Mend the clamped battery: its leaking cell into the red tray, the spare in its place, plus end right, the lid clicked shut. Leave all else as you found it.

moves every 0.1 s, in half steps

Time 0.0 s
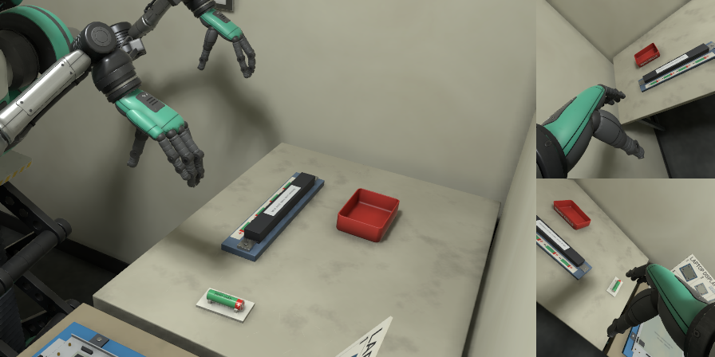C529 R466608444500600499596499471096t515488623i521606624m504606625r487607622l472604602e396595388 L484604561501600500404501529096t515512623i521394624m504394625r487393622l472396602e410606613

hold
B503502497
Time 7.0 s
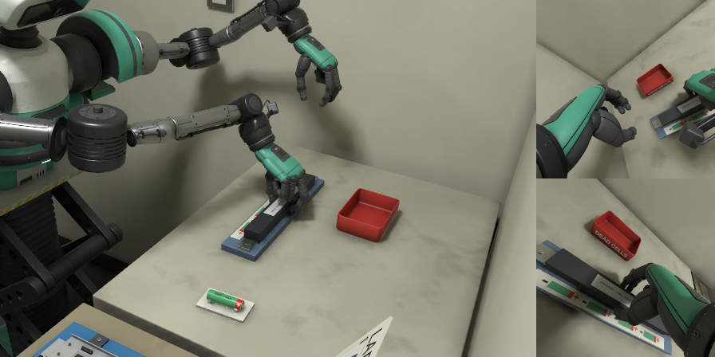C529 R522655498500600499588500453036t515520625i524571625m506571625r490540566l479539560e437600450 L536610537500600500411500545034t515477624i524429626m507429625r490460566l479461560e464603601

Rt500499500i500495500m500495500
Ri500495500m500495500
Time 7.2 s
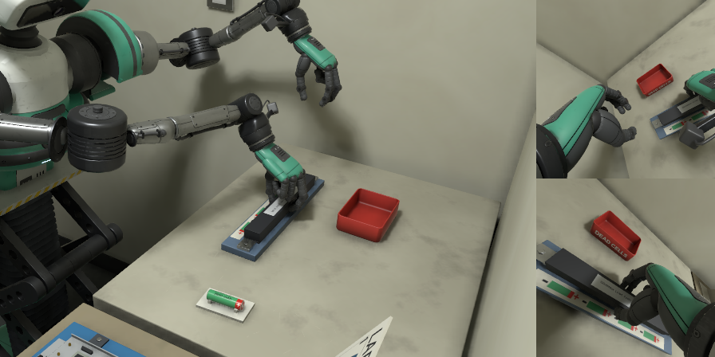C529 R522655497500600499588500453035t515519625i524569626m506569626r490540566l479539560e437600450 L536610537500600500411500545034t515477624i524429626m507429625r490460566l479461560e464603601

Rt500502500i500499500m500499500l500500499
Rt501518496i499493498m500493497r500500498l500500498
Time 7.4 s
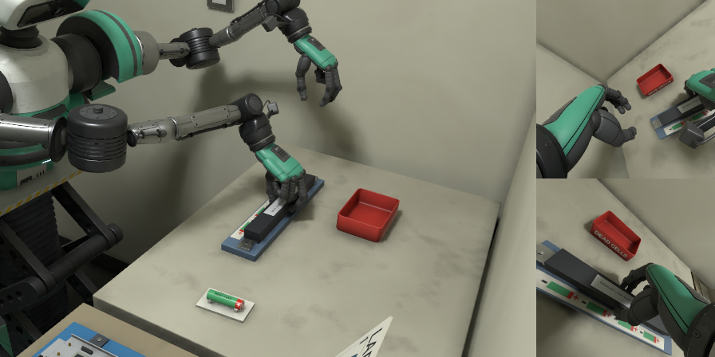C529 R522655497500600499588500453034t515519625i524568626m506568626r490540566l478539560e437600450 L536610537500600500411500545034t515477624i524429626m507429625r490460566l479461560e464603601

Rt503533490i498485495m500486494r500500497l501500497
Rt504541484i497480493m499481491r500500497
